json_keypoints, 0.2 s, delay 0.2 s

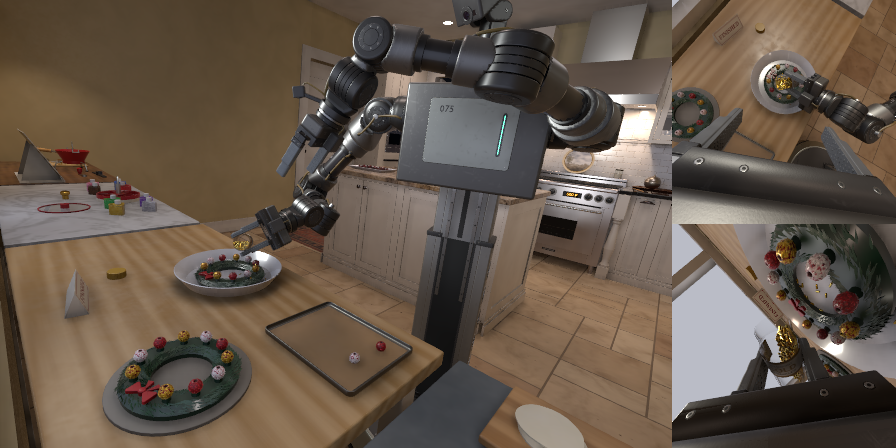R 469 -448 103, 86 -38 -34, -10 54 -84, 41. L 464 -285 313, 4 -53 -85, -100 -6 0, 110. Camera 1078 147 389, -85 -46 -25, -49 87 9
{"right": {"points": [365.6, -402.6, 144.3, 471.6, -464.7, 128.6, 465.7, -431.6, 77.4]}, "left": {"points": [460.2, -221.3, 415.0, 399.5, -288.9, 313.1, 529.3, -281.0, 313.6]}}

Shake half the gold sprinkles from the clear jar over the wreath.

{"right": {"points": [397.2, -457.5, 142.3, 502.9, -516.5, 122.3, 497.9, -488.6, 79.6]}, "left": {"points": [458.5, -222.9, 415.4, 397.9, -290.3, 313.4, 527.7, -282.5, 314.0]}}
